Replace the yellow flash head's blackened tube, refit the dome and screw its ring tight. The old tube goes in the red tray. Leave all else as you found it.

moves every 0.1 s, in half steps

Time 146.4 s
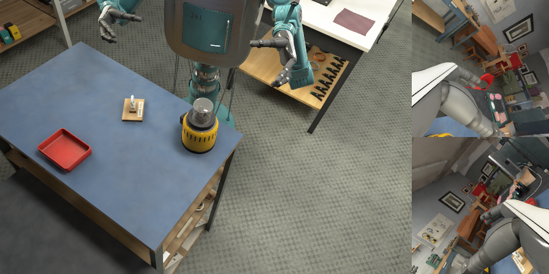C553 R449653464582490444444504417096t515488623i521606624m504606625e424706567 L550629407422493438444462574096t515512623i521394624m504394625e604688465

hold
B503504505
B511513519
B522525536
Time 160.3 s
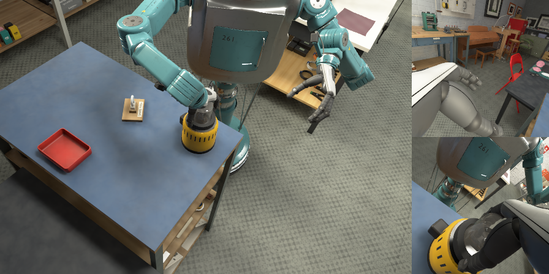C553 R512681402499600498558503581079t516501625i521594626m504595625e463641439 L584661400433564463451500587084t515503624i521403625m504404625e654679462

R503498500501470502500
R503498500501492502500
hold
Rt498529499
Rt499514501i500492501m500495500
Rt500499500i500501500m500501500
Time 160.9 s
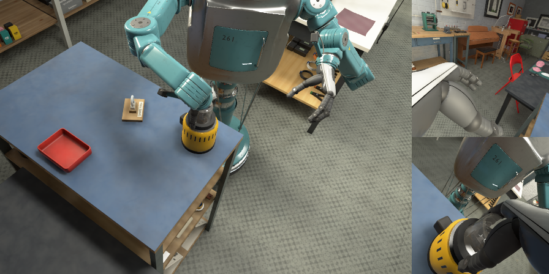C553 R512681402499600497547503588080t516500625i522595626m504595625e467641438 L584661400433564463451500587084t515503624i521403625m504404625e654679462

hold
R503498500503502500500t500499500i500502500m500502500
R503498500502506499500t499499500i500502500m500502500
R501500502500510500500t499498500i500503500m500503500
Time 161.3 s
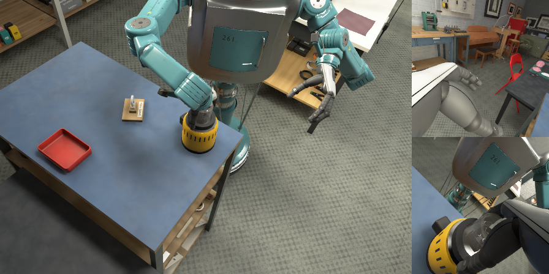C553 R513681402500600498550502587085t517497625i522598626m504598625e467641438 L584661400433564463451500587084t515503624i521403625m504404625e654679462

R500500503501530502500t499491498i500506499m500509500e471496511
R500500500501558502500t499490498i499507499
R500498500500582500500
R501500502500596500500t499497499
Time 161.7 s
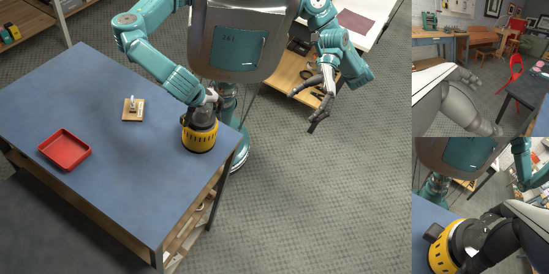C553 R513681403497600499583503555096t515487623i521604625m504606625e457641441 L584661400433564463451500587084t515503624i521403625m504404625e654679462

R500500500499602498500i500501500e412498548
R500500500499602498500
R501498502500602497500i500502499
R501500502500604497500e445478544
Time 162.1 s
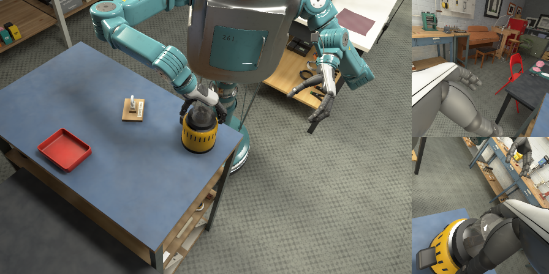C553 R513681403497600500599503483096t515488623i521605624m504606625e440640451 L584661400433564463451500587084t515503624i521403625m504404625e655679462

R500500500500600497500
R502500499499596498500
R503498500500594500500
R503498500500594500500
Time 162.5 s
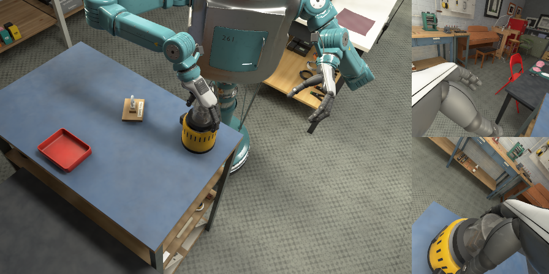C553 R513681403498600502564503423096t515488623i521606624m504606625e435634457 L584661400433564463451500587084t515503624i521403625m504404625e654679462

R502500499499594498500e521474485
R500500497499598498500
R500500497502602499500
R502500496500604500500e568480454
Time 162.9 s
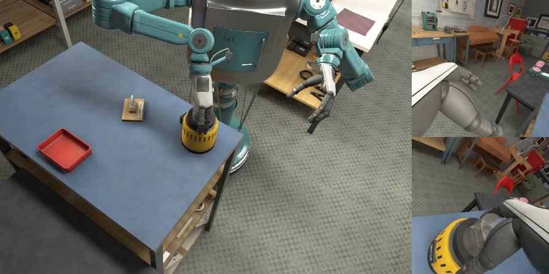C553 R513681402501600503497503400096t515488623i521606624m504606625e442629451 L584661400433564463451500587084t515503624i521403625m504404625e654680461

R500500497500600500500
R500500500501594502500e577484460
R500502500501576502500
R500500500501542502500
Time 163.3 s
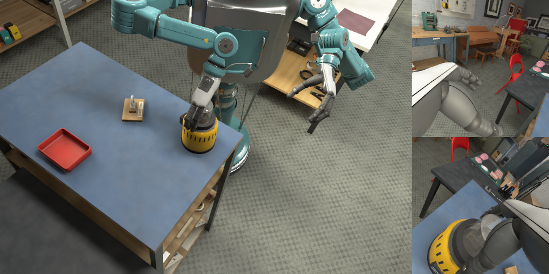C553 R513681402502600501440502420096t515488623i521606624m504606625e457626443 L584661400433564463451500587084t515503624i521403625m504404625e654679462

hold
R500500500500502500500
hold
hold
